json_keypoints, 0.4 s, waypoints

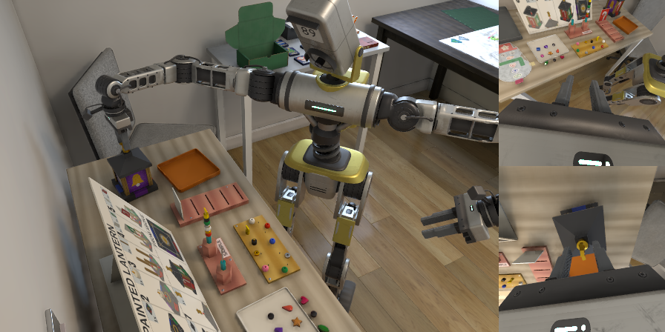R 323 -608 201, 0 0 -100, -50 -87 0, 40. L 379 341 262, 13 -80 -58, -99 -16 -1, 32. Base. Camera 1148 230 1003, -70 -32 -64, -41 91 -1
{"right": {"points": [323.4, -607.2, 321.3, 337.8, -581.6, 201.2, 308.1, -633.4, 201.4]}, "left": {"points": [362.6, 437.6, 331.6, 353.3, 337.1, 261.7, 404.2, 345.4, 262.0]}, "base": [0.0, 0.0, 0.000]}

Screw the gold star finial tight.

{"right": {"points": [323.1, -607.0, 319.9, 316.0, -578.5, 199.8, 329.8, -636.6, 200.0]}, "left": {"points": [362.7, 437.7, 331.5, 353.3, 337.2, 261.7, 404.3, 345.5, 261.9]}}
